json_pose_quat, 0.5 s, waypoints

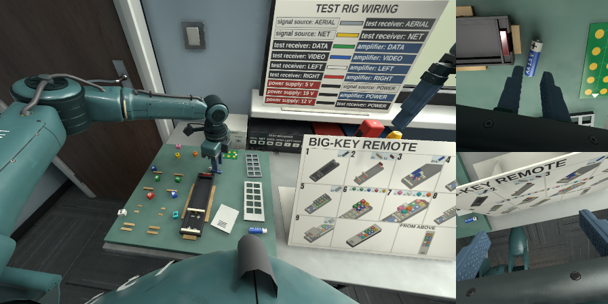R 379 -307 346, 1 1 -100, 0 -100 -1, 110. L 497 92 71, -1 0 -100, 96 -27 -1, 23. Base. Camera 111 10 496, 72 9 -68, 12 -99 0
{"right": {"position": [0.379, -0.307, 0.346], "rotation": [0.004, -1.000, 0.000, -0.003], "gripper": 0.110}, "left": {"position": [0.497, 0.092, 0.071], "rotation": [0.003, -0.797, -0.604, 0.001], "gripper": 0.023}, "base": [0.000, 0.000, 0.000]}

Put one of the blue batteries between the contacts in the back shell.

{"left": {"position": [0.496, 0.092, 0.043], "rotation": [0.003, -0.798, -0.603, 0.001]}}
